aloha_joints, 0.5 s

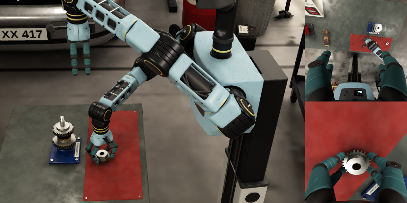R joints 35 34 -62 91 47 -83 24, 438 -158 22, 0 0 -100, 91 42 0, 50, tips 19 -32 130, 19 34 131, -19 34 131, -19 -32 131. L joints 134 -12 -119 33 -36 108 -48, 493 -19 557, 0 0 -100, 0 -100 0, 112, tips 19 66 131, 19 -66 131, -19 -66 131, -19 66 131. Torso joints 853. Base. Camera 483 1188 1278, -14 -79 -59, -99 16 3
[2.343, -0.201, -2.083, 0.578, -0.628, 1.890, -0.840, 1.00, 0.019, 0.066, 0.131, 0.019, -0.066, 0.131, -0.019, -0.066, 0.131, -0.019, 0.066, 0.131, 0.620, 0.590, -1.087, 1.590, 0.812, -1.452, 0.421, 0.45, 0.019, -0.032, 0.130, 0.019, 0.034, 0.131, -0.019, 0.034, 0.131, -0.019, -0.032, 0.131, 0.853, 0.000, 0.000, 0.000]

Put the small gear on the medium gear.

[2.344, -0.198, -2.083, 0.584, -0.627, 1.887, -0.838, 1.00, 0.019, 0.066, 0.131, 0.019, -0.066, 0.131, -0.019, -0.066, 0.131, -0.019, 0.066, 0.131, 0.624, 0.597, -1.081, 1.613, 0.819, -1.471, 0.429, 0.31, 0.019, -0.010, 0.124, 0.019, -0.001, 0.118, -0.019, -0.001, 0.119, -0.019, 0.001, 0.119, 0.853, 0.000, 0.000, 0.000]
